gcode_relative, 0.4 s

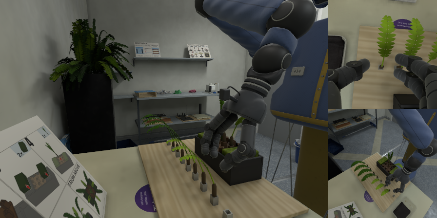R 756 202 936, 46 -6 -89, -2 -100 6, 45, tips 0 -35 176, 15 33 178, -15 33 178. Base. Camera 992 533 1132, -27 -94 -19, -96 28 -2

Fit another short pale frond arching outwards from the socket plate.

G91 G1 X3.3 Y0.2 Z-5.5 A0.0 B0.0 C0.0 S45.1
